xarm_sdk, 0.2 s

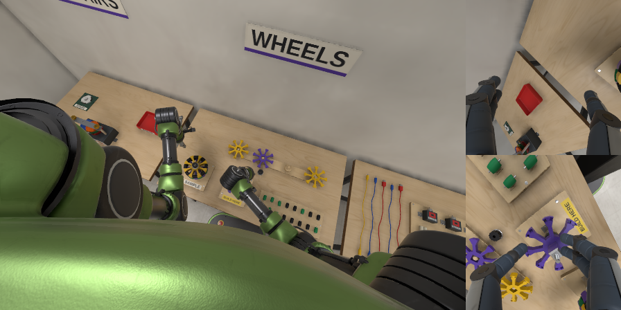R 342 34 125, 0 0 -100, -79 62 0, 51, tips 0 -34 146, 12 34 146, -12 34 147. L 488 405 216, 51 23 -83, -75 -34 -56, 126, tips 0 75 145, 12 -74 147, -12 -74 147. Base. Camera 90 18 1033, 39 11 -91, 27 -96 0
right.set_servo_cartesian([342.3, 34.1, 124.6, 179.9, 0.2, -128.1])
right.set_gripper_position(346)
right.move_thumb(0.0, -34.1, 145.7)
right.move_index(11.5, 34.2, 146.3)
right.move_middle(-11.5, 34.5, 146.7)
left.set_servo_cartesian([488.3, 404.7, 216.4, -145.9, 0.0, -65.7])
left.set_gripper_position(850)
left.move_thumb(0.0, 75.2, 145.4)
left.move_index(11.5, -74.1, 146.5)
left.move_middle(-11.5, -74.1, 146.5)
base.move(0.0, 0.0, 0.0)

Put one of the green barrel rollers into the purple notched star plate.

right.set_servo_cartesian([326.5, 9.3, 127.1, 179.9, 0.2, -139.1])
right.set_gripper_position(201)
right.move_thumb(0.0, -22.1, 145.7)
right.move_index(11.5, 22.2, 146.3)
right.move_middle(-11.5, 22.5, 146.7)
left.set_servo_cartesian([488.4, 404.8, 216.4, -145.9, 0.0, -65.7])
base.move(-0.3, 0.1, 0.0)
